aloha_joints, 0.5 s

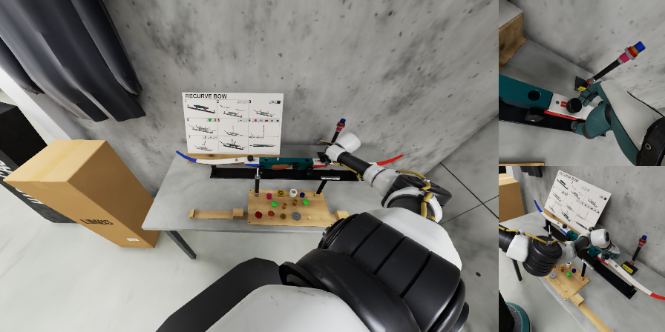R joints -13 67 71 43 -42 49, 337 -737 133, -1 0 -100, 62 -78 0, 42, tips 15 20 124, 24 77 125, 6 75 126, -10 40 66, -21 39 60. Torso joints 442. Base. Head -34 47. Camera 57 -53 756, 56 -38 -73, -57 -82 0
[-0.220, 1.169, 1.231, 0.746, -0.734, 0.863, 0.43, 0.015, 0.020, 0.124, 0.024, 0.077, 0.125, 0.006, 0.075, 0.126, -0.010, 0.040, 0.066, -0.021, 0.039, 0.060, 0.442, 0.000, 0.000, 0.000, -0.601, 0.820]

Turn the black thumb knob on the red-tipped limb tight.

[0.009, 1.040, 1.171, 0.667, -0.838, 0.684, 0.41, 0.015, 0.020, 0.124, 0.024, 0.074, 0.126, 0.006, 0.075, 0.125, -0.010, 0.040, 0.066, -0.021, 0.039, 0.059, 0.442, 0.000, 0.000, -0.002, -0.601, 0.820]
